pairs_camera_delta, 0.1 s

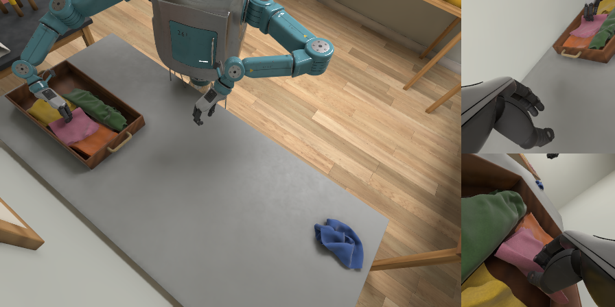R -706 -152 1078, -4 68 73, 82 44 -36, 1, tips 16 41 122, 21 56 125, 4 57 124. L -99 -140 956, -12 48 87, 74 -54 40, 34, tips 15 -23 124, 21 -71 125, 4 -71 125. Base. Camera 1792, 12 -47 -87

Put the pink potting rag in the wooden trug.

R: position x=-6 y=-5 z=+0 rotation rx=+0.7 ry=-0.1 rz=+0.1 grip=+8 thumb thumb_x=-1 thumb_y=-10 thumb_z=+1 index index_x=+0 index_y=+8 index_z=+0 middle middle_x=+0 middle_y=+8 middle_z=+1 | L: position x=+0 y=+0 z=+0 grip=+1 thumb thumb_x=+0 thumb_y=+0 thumb_z=+0 index index_x=+0 index_y=+0 index_z=+0 middle middle_x=+0 middle_y=+0 middle_z=+0 | base forward=+0 left=+0 turn_left=+0.0
